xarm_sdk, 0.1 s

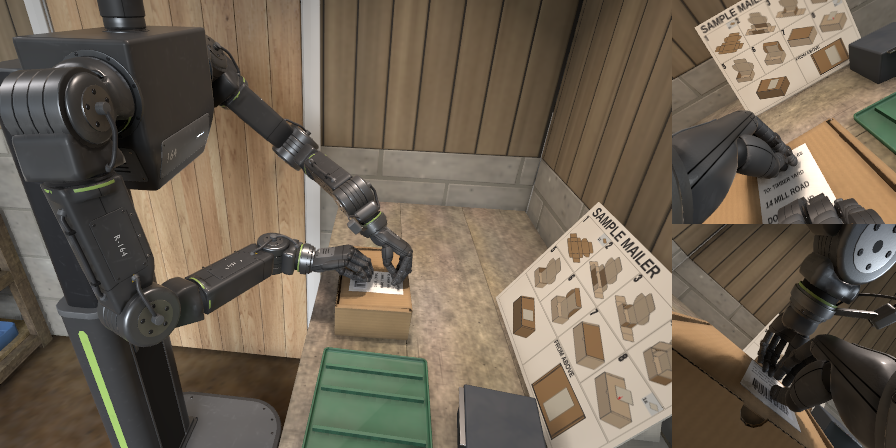R 450 50 909, 72 3 -69, 69 2 72, 7, tips 14 32 103, 18 52 105, 4 52 105, -10 51 102, -23 54 92. L 518 42 908, 2 -27 -96, -100 -3 -1, 0, tips 11 -48 99, 17 -37 103, 3 -40 103, -10 -39 100, -23 -44 92. Base. Camera 465 -686 1440, -9 87 -48, 99 11 2
right.set_servo_cartesian([450.2, 50.4, 909.1, 133.8, -0.1, 91.9])
right.set_gripper_position(73)
right.move_thumb(13.5, 32.2, 103.3)
right.move_index(17.9, 51.5, 105.2)
right.move_middle(3.6, 51.9, 104.9)
right.move_ring(-10.0, 51.5, 101.7)
right.move_little(-22.8, 53.8, 91.5)
left.set_servo_cartesian([517.9, 42.3, 908.1, -179.4, -15.7, -88.7])
left.set_gripper_position(0)
left.move_thumb(11.3, -48.2, 98.7)
left.move_index(17.4, -37.1, 103.4)
left.move_middle(3.1, -40.1, 103.2)
left.move_ring(-9.8, -39.2, 99.9)
left.move_little(-22.8, -44.0, 91.5)
base.move(0.0, 0.0, 0.0)

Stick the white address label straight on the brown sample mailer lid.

right.set_servo_cartesian([435.5, 49.8, 906.2, 134.0, 0.0, 91.9])
right.set_gripper_position(140)
right.move_thumb(12.5, 25.5, 104.3)
right.move_middle(3.6, 51.1, 105.0)
right.move_little(-23.3, 53.1, 91.5)
left.set_servo_cartesian([515.8, 41.5, 901.9, -179.8, -16.1, -88.5])
left.set_gripper_position(2)
left.move_thumb(18.0, -71.4, 80.6)
left.move_index(15.6, -20.8, 93.2)
left.move_middle(4.4, -32.2, 99.1)
left.move_ring(-10.7, -42.5, 102.3)
left.move_little(-22.8, -43.9, 91.5)
